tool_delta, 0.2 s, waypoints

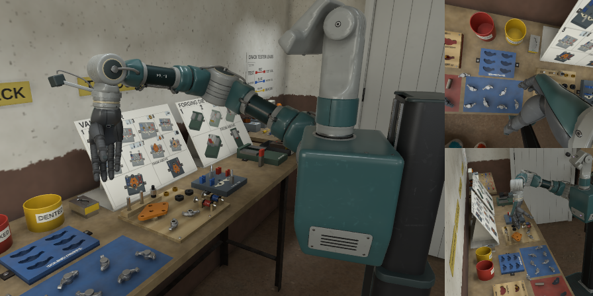R -274 248 666, 22 74 -63, -40 66 63, 95, tips 15 -9 124, 21 98 126, 3 103 125, -13 103 122, -27 99 105. Base. Camera 1317, 0 29 96, 100 0 0

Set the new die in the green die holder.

R505533491484490490501t500501501i500504499m500500500r500500500l499503499 B500500500
